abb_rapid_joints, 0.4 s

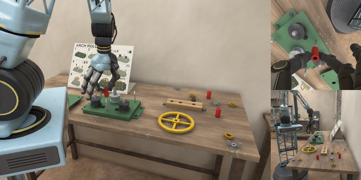R joints 9 20 61 139 -26 30 -127, 335 319 147, -3 10 -99, -94 -34 -1, 15, tips 0 -23 175, 30 96 176, 0 16 177, -30 95 176. Torso joints 496. Base. Camera 244 -537 510, 24 88 -40, 96 -27 -1
MoveAbsJ [9.0,20.2,61.2,138.9,-26.1,30.1,-127.2], vmax, fine, tool0;
g_MoveTo 15.5;
Set_thumb [0.0,-22.6,174.7];
Set_index [30.3,95.6,175.6];
Set_middle [0.0,16.2,176.8];
Set_ring [-30.3,95.2,175.8];
Set_torso [496.5];
Set_base [0.0,0.0,0.0];

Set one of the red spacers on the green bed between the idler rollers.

MoveAbsJ [5.9,22.4,58.3,138.6,-28.2,30.0,-125.1], vmax, fine, tool0;
g_MoveTo 1.0;
Set_thumb [0.0,-11.0,170.6];
Set_index [30.3,95.4,175.7];
Set_middle [0.0,-2.7,168.8];
Set_ring [-30.3,94.9,176.0];
